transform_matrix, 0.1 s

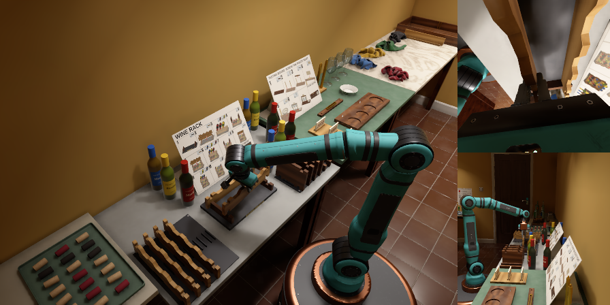R 478 222 119, 4 -34 -94, 99 14 0, 14. Base. Camera -161 917 1085, 57 -52 -64, -67 -74 1
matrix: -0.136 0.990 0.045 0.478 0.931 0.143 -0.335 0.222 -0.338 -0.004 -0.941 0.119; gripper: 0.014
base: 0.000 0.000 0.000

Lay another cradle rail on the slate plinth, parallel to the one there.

matrix: -0.072 0.997 0.033 0.481 0.935 0.079 -0.344 0.208 -0.346 0.006 -0.938 0.093; gripper: 0.000
